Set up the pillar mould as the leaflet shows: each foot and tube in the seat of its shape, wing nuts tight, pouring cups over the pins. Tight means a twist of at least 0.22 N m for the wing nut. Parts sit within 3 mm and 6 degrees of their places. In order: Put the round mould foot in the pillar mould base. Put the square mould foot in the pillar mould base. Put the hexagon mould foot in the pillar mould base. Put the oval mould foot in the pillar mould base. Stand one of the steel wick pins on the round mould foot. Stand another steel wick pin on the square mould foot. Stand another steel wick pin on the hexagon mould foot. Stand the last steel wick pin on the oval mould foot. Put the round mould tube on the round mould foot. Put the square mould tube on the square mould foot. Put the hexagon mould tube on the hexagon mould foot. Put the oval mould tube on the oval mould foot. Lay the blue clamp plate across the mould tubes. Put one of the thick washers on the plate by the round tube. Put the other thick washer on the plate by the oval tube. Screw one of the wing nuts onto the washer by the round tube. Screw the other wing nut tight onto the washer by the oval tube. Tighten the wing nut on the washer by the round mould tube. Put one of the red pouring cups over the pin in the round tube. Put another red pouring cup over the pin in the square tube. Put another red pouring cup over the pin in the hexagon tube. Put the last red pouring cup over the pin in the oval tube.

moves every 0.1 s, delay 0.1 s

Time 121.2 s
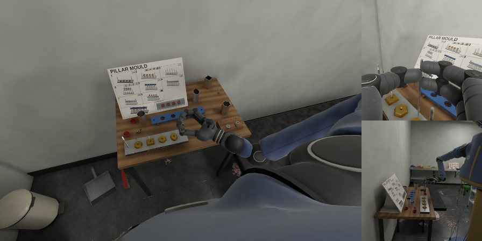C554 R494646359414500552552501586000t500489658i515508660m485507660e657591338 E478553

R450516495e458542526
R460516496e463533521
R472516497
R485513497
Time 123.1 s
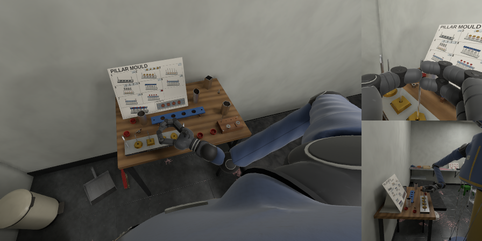C554 R475661358414499552552500586000t500489658i515508660m485507660e638612347 E478553

R500506499
R499507499
R499508498e497502501
R500508498
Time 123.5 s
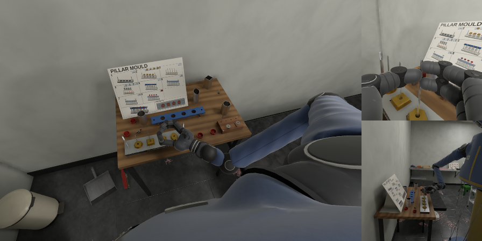C554 R476664358414500552552500586000t500489658i515508660m485507660e637614347 E478553

R499508499
R499507499
R499505499
hold
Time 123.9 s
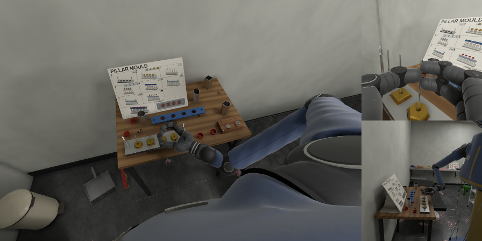C554 R476668358414500552552500586000t500489658i515508660m485507660e636615346 E478553

hold
R500499499
hold
Rt500503499m500498499
Rt500501500i500499500m500499500
R499498499t500499500i500501500m500501500
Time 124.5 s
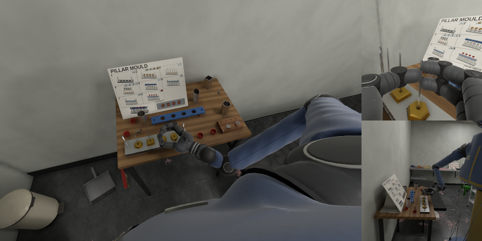C554 R476669358414500552552500586000t500489659i515508660m485507660e636615346 E478553

R499497499t500497500i500502500m500502500
R499496499t500496500i500504500m500504500
R500493498t500492500i500509500m500509500
R500489498t500491500i500511500m500511500
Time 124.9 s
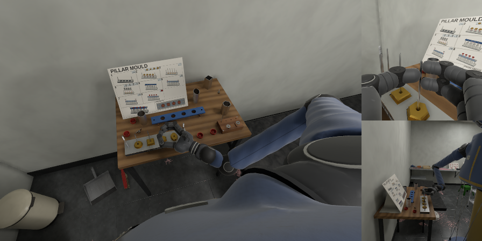C554 R476667358414500552552500586004t500485659i515512660m485511660e636615346 E478553

R499480498m500509500
R499470499e508484503
R501460499e512477503
R506456500e519472499
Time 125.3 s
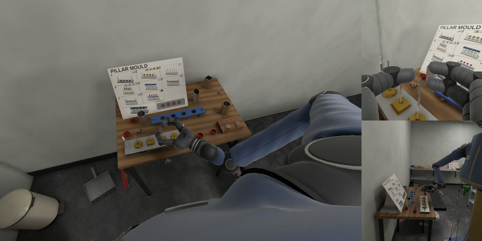C554 R476656358415500552552500585020t500478658i515520660m485520660e640609347 E478553

R523465504500498500500e531460491
R540481509500497500500
R550493512501496500500
R552500512501496500500
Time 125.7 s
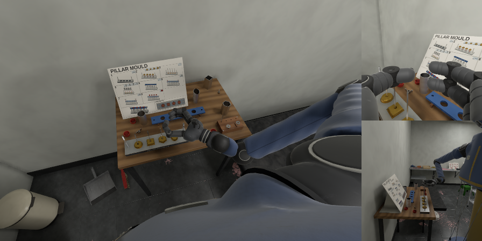C554 R491646362413500549549500587020t500478659i515520660m485520660e656590340 E478553

R551504513500496500500
R550504513500496500500
R550503513500496499500
R551503513500496499500
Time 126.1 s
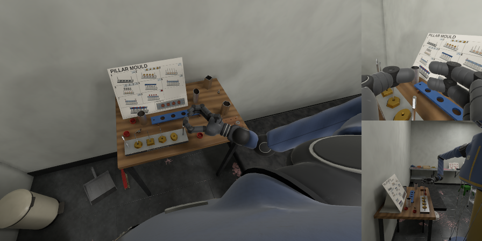C554 R513648367410501544544500590020t500478659i515520660m485520660e670573326 E478553

R552503513500496500500
R552503513500496500500
R551503514501496500500
R551503514501497500500
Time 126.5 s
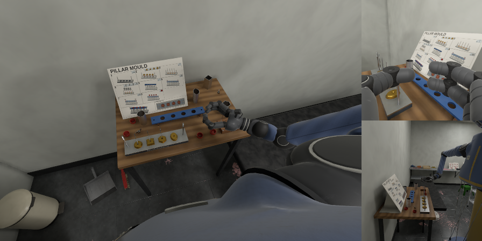C554 R536650373408501538538500592020t500478659i515520660m485520660e677560315 E478553

R551503513500497500500
R550503513500497500500
R549504513501497501500
R545507511500497501500
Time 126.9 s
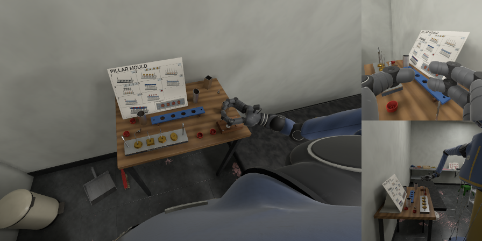C554 R558652379406500534534500594020t500478659i515520660m485520660e680554309 E478553

R532515508500498500500
R518520504501499500500
R506518501
R500512499
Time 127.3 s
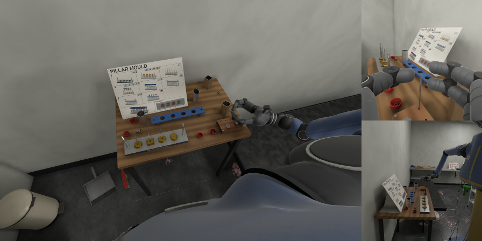C554 R568659381405500531531499595020t500478659i515520660m485520660e679557311 E478553

R499505499500500500500
hold
hold
hold
hold
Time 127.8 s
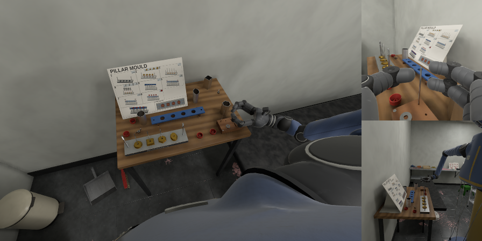C554 R568661381405500531531500595020t500478659i515520660m485520660e678558312 E478553

hold
R498498499
hold
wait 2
R494504501
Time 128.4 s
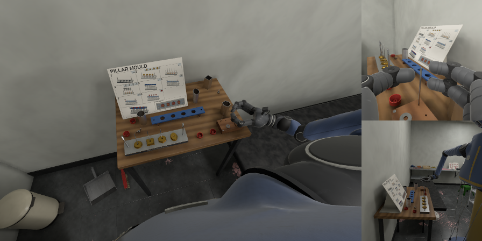C554 R568661382405500531531500595020t500478659i515520660m485520660e678558312 E478553

R489510503
R486513504
R487513503
R487509502
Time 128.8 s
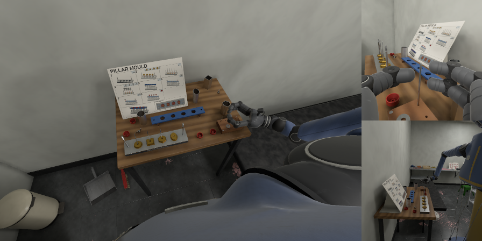C554 R563667383405500531531500595020t500478659i515520660m485520660e676564317 E478553

R488504502
R491501501
R494500500
R496499500
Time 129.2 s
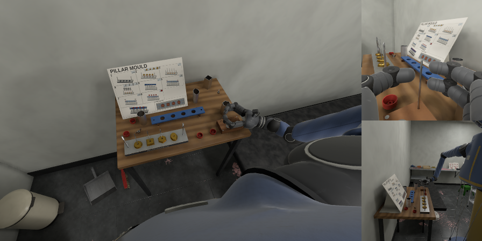C554 R559668385405500531531499595020t500478659i515520660m485520660e674567319 E478553

hold
R499498499
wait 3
Rt500505500i500496500m500496500
Rt500506500i500495500m500495500
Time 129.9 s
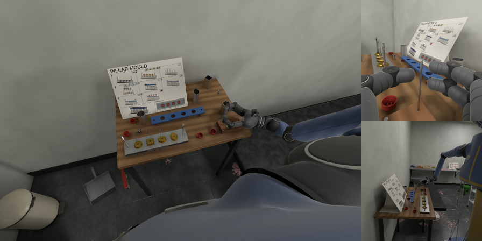C554 R559668385405500531531500595019t500479659i515520660m485520660e674567319 E478553

Ri500495500m500495500
Rt500504500i500495500m500495500
Rt500503500i500495500m500495500
Rt500503500i500495500m500495500
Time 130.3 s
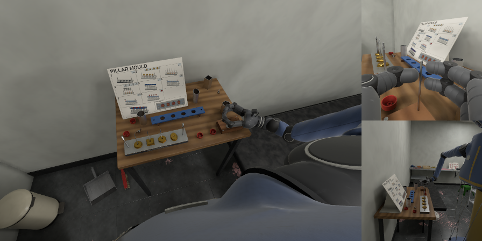C554 R559668385405500531531500595007t500485659i515514660m485513660e674567319 E478553

Rt500504500i500495500m500495500
Rt500504500i500495500m500495500
Rt500504500i500496500m500496500
Rt500501500i500499500m500499500
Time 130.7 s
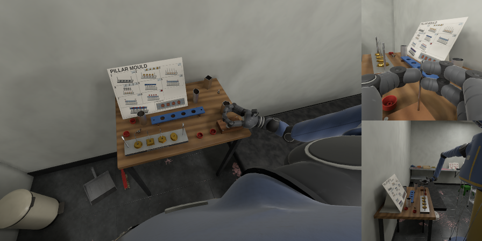C554 R559668385405500531531500595000t500489659i515508660m485509661e674567319 E478553

Rt500500499i500499499m500499499
Rt500501498i500498498m500498498
hold
Rt500503499i500498499m500497499
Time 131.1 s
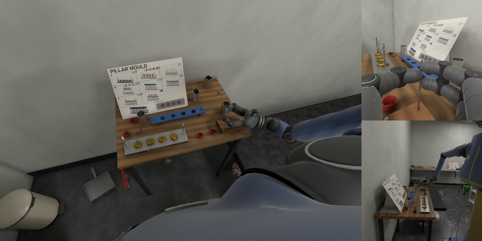C554 R559668385405500531531500595000t500489658i515508660m485508660e674567319 E478553

R500494498t500503499i500497499
R501488498m500497499
R500478498t500504498
R498470498i500496498m500497499
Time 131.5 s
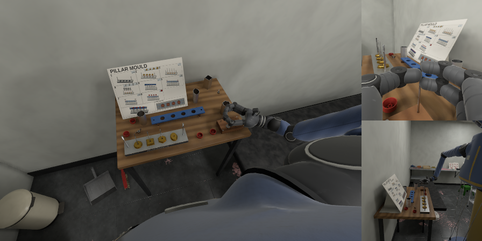C554 R559664384405500531531500595000t500489658i515507660m485507660e676563316 E478553

R488464499
R475464499
R461473499499499500500
R451484499
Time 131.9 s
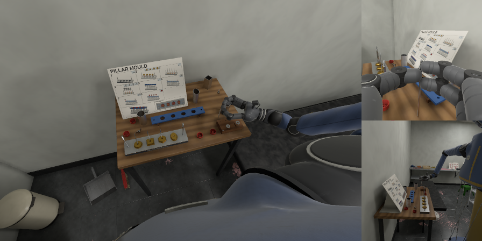C554 R549650385405500531531500595000t500489658i515507660m485507660e678557313 E478553

R446490498500499501500
R447491495
R448491490500499500500
R449490484
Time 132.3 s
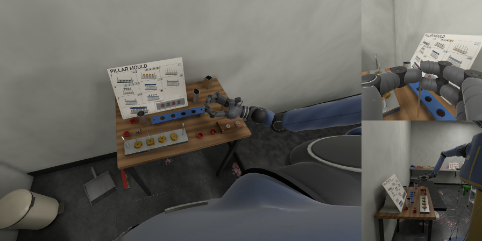C554 R526647383405499530530501595000t500489658i515507660m485507660e674565320 E478553

R451490478500499499500e488514517
R453491474500498499500e487513518
R455491471
R458495468500499500500
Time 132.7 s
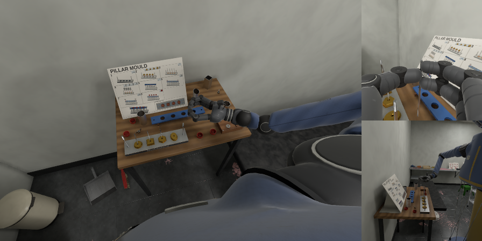C554 R506643373404500528528501596000t500489658i515507660m485507660e669572328 E478553

R461506469
R467518474500499500500
R478525482
R490527491
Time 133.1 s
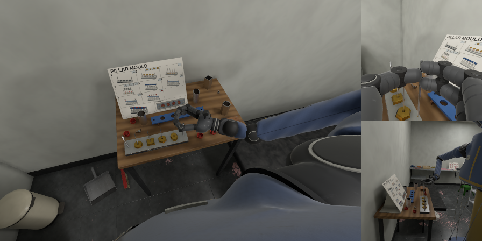C554 R492650363404500527527501596000t500489658i515507660m485507660e661584335 E478553

R497520496e492511506
R499512497
R499505499
R499501499
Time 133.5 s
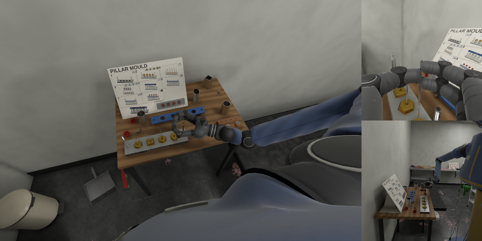C554 R491657362404500527527501596000t500489658i515507660m485507660e659588337 E478553

hold
R500499498
hold
hold
R500502498
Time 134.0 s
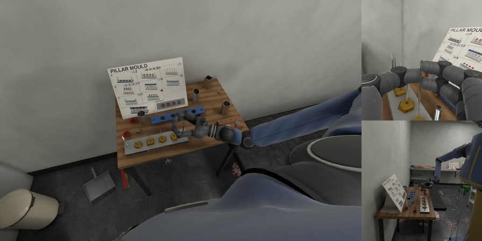C554 R491657362404500527527501596000t500489658i515507660m485507660e659588337 E478553

R500505497
R500507498
R499507498501500500500
R499505499
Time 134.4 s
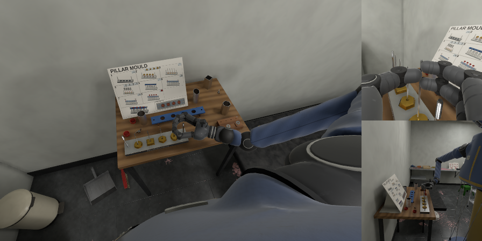C554 R491660362404500527527500596000t500489658i515507660m485507660e658590337 E478553

R499505499
R500505499
R500505498
R499507498
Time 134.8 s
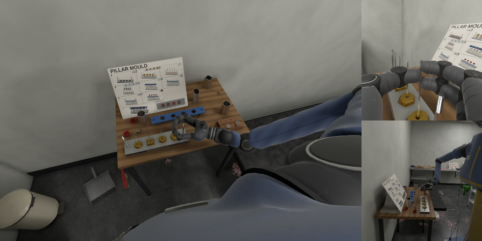C554 R491663362404500527527500596000t500489658i515507660m485507660e657591338 E478553

R499508499
R499508499
R499508499
R499507499
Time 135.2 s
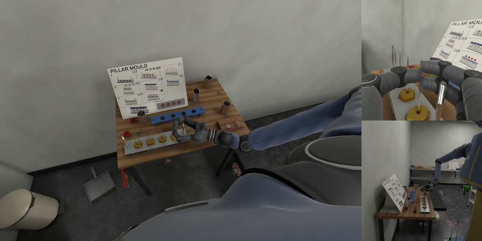C554 R491666361404500527527500596000t500489658i515507660m485507660e656593338 E478553

R500505499
hold
hold
R499499499
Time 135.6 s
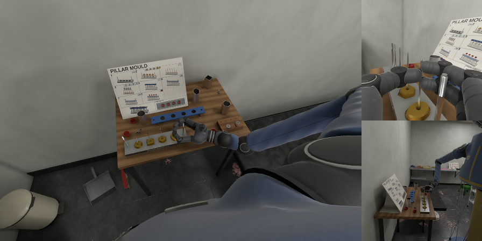C554 R491668362404500527527500596000t500489658i515507660m485507660e655595338 E478553

hold
Rt500503498i500497498
Rt500501499i500499499m500499499
R500498499t500499500i500501500m500501500
Rt500498500i500502500m500503500
R499496498t500496500i500504500m500504500
R499493498t500491500i500510500m500510500
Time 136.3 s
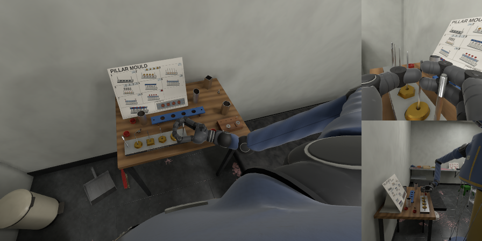C554 R491668362404500527527500596000t500487658i515509660m485509660e655595338 E478553

R499489499t500484501i500517500m500517500e503492501
R499480500501500499500t500478502i500523500m500523500e506485500
R496470501503500497500t500480508i500525511m500525511
R491462503508499490500t500486509
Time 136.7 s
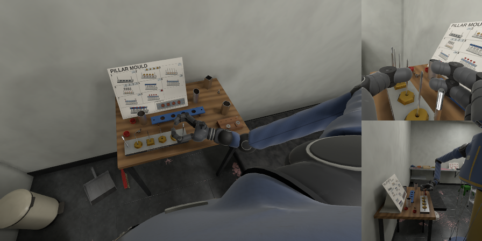C554 R491660362404501527527498596044t500466662i515532662m485532662e657589338 E478553

R486459506513498482500
R481468509517497476500t500497503
R477481511520494472500
R475492513521491470500t500498501e488479522
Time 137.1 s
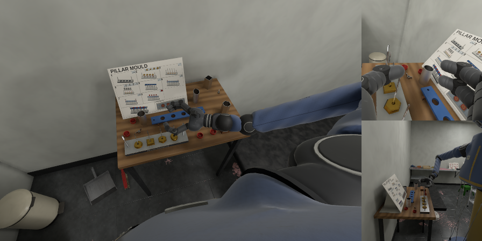C554 R484649366406522526520472594061t500459669i515542671m485542671e660579338 E478553

R475499514521489470500t500500499e479482531
R475502514520487470500
R475502513518486471500t500499500
R477503511516485472500t500499501
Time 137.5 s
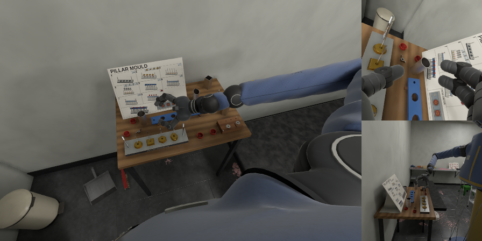C554 R473650373420556522481442579061t500458668i515542671m485542671e647572355 E478553

R477503511514483472500e443477552
R477503511512482474500e437476550
R477503511510482475500e432478546
R478504510509481475500e428476543
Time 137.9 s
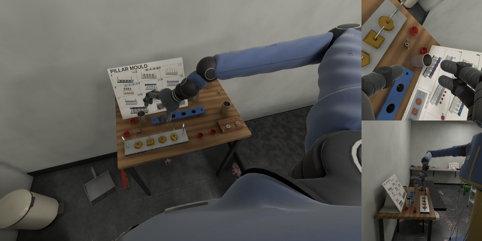C554 R465653378440578516440443556062t500457669i515541671m485542671e622563376 E478553

R478504510507480476500e424471538
R478505509506479477500e424471532
R477504509505478477500e422472528
R477505509503478478500
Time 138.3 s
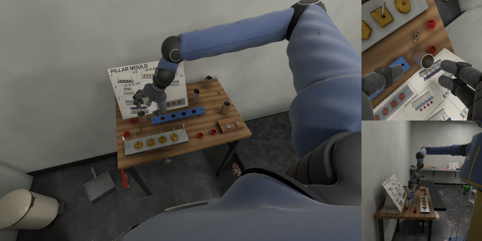C554 R457655383465593510411463527062t500457669i515541671m485542671e590551390 E478553

R477507509501477478500
R478512508499477479500e420481511
R479516507499479481500
R483521505499484486500
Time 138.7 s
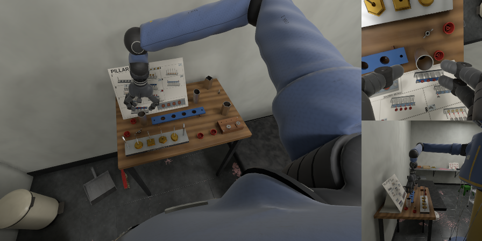C554 R449660388491600502401492494062t500457669i515541671m485542671e558543396 E478553

R489524502498489491500e458500500
R496519500e476499499
R499510499500499499500e492503500
R500504498
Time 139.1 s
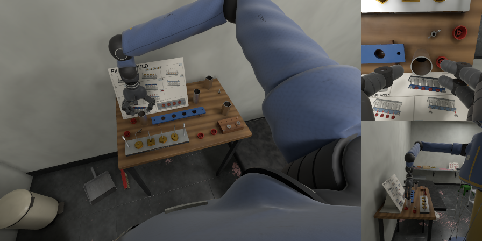C554 R447669389500600499401500484062t500457669i515541671m485542671e547543396 E478553

hold
R499500498
hold
R499500499
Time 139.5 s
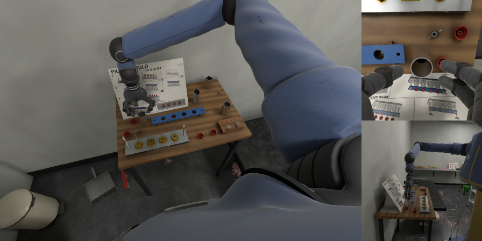C554 R446670389500600499401499484062t500457669i515541671m485542671e546544396 E478553

R499503500501500499500
R500506501
R499508500
R500510500
